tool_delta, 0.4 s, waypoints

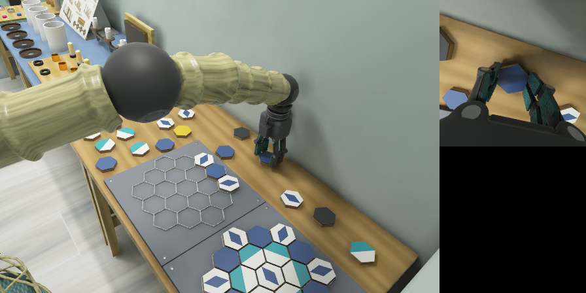R 192 657 762, 0 100 1, 61 1 -79, 55. Base. Camera 1488, 4 64 77, 100 -6 0

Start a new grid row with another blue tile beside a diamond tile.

R461508467500500500498
